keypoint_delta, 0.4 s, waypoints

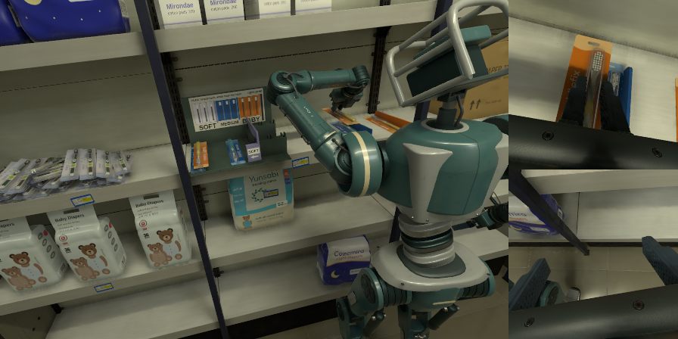R 799 803 860, -26 77 59, 92 0 40, 110. L 315 348 1106, -14 71 69, 98 0 20, 17. Base. Camera 1595, -5 48 88, 100 9 0

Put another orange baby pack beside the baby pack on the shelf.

L637529541497500500506500502 B500500500
